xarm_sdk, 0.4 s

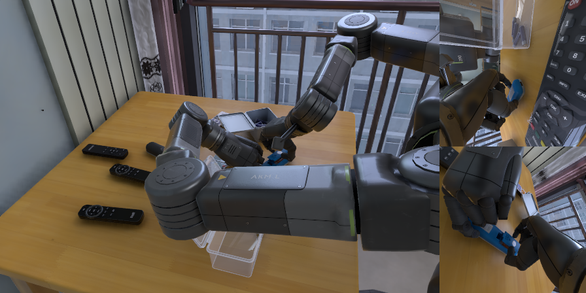R 440 -38 27, 0 -24 -97, 100 -9 3, 12, tips 17 27 106, 18 64 108, 6 44 67, -10 41 60, -22 40 54. L 452 48 18, -6 -65 -76, 100 -9 -1, 13, tips 12 -34 122, 14 -78 123, 7 -45 63, -10 -43 56, -22 -42 51. Base. Camera 51 587 573, 57 -59 -58, -74 -67 -5
right.set_servo_cartesian([439.7, -37.7, 27.0, 178.5, 14.0, 84.6])
right.set_gripper_position(108)
right.move_thumb(16.9, 27.0, 106.2)
right.move_index(18.0, 64.1, 108.1)
right.move_middle(6.1, 44.2, 67.4)
right.move_ring(-9.9, 41.4, 59.6)
right.move_little(-21.6, 40.1, 54.4)
left.set_servo_cartesian([452.1, 47.5, 17.6, -179.6, 40.4, 85.0])
left.set_gripper_position(114)
left.move_thumb(12.1, -33.7, 122.0)
left.move_index(13.5, -78.4, 123.4)
left.move_middle(6.7, -44.7, 63.2)
left.move_ring(-10.0, -43.5, 55.8)
left.move_little(-21.7, -41.7, 50.8)
base.move(0.0, 0.0, 0.0)

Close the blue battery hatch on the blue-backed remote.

right.set_servo_cartesian([438.2, -38.6, 20.3, 178.6, 14.1, 85.4])
right.set_gripper_position(85)
right.move_thumb(16.9, 27.9, 105.4)
right.move_index(17.9, 61.0, 106.9)
right.move_middle(6.1, 44.2, 67.5)
right.move_ring(-9.6, 41.9, 59.3)
right.move_little(-21.3, 40.1, 54.1)
left.set_servo_cartesian([450.4, 47.2, 11.4, -179.7, 40.1, 84.9])
left.set_gripper_position(1)
left.move_thumb(21.6, -76.6, 95.9)
left.move_index(24.6, -21.3, 96.4)
left.move_middle(6.8, -44.7, 63.6)
left.move_ring(-10.4, -42.9, 55.8)
left.move_little(-21.3, -41.4, 51.1)
